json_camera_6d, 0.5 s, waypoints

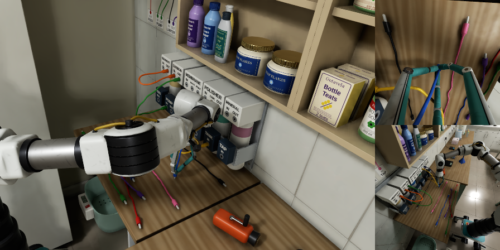R -38 165 1092, -14 80 59, -99 -6 -15, 3, tips 0 -3 199, 8 4 199, -10 5 199. Base. Camera 780, 8 -84 -54
{"arm": {"position": [-0.038, 0.165, 1.092], "rotation": [0.088, 0.600, -0.795, -0.987, -0.056, -0.152], "gripper": 0.003, "thumb": [0.000, -0.003, 0.199], "index": [0.008, 0.004, 0.199], "middle": [-0.010, 0.005, 0.199]}, "base": [0.000, 0.000, 0.000]}

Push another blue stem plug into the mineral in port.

{"arm": {"position": [-0.055, 0.123, 1.047], "rotation": [0.088, 0.600, -0.795, -0.987, -0.056, -0.152], "gripper": 0.007, "thumb": [0.000, 0.009, 0.193], "index": [-0.010, -0.005, 0.191], "middle": [0.009, -0.005, 0.191]}, "base": [0.000, 0.000, 0.000]}
